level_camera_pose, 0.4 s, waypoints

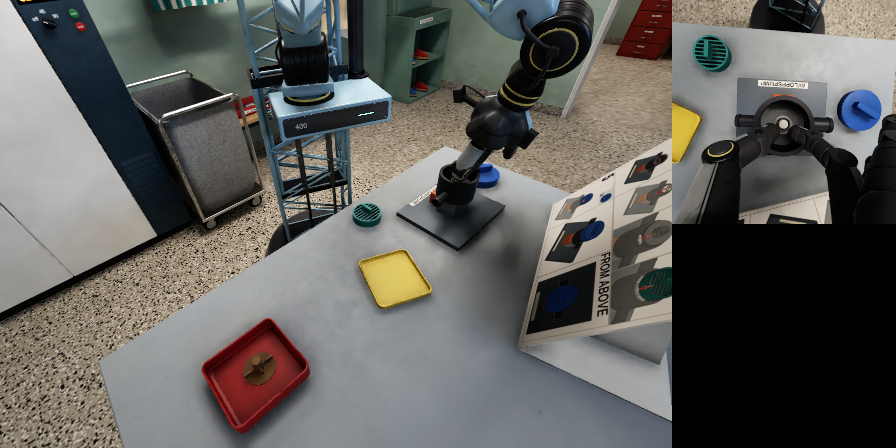R 256 383 570, -18 95 25, 75 -4 66, 10, tips 0 -18 176, 30 124 158, 0 16 177, -30 123 159. Camera 505, -4 67 74, 100 6 0
R564596392482595525575496566010t500500500i500500500m500500500r500500500

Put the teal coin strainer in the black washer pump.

R563590393490598515575498566018t500497500i500501499m500503500r500502498
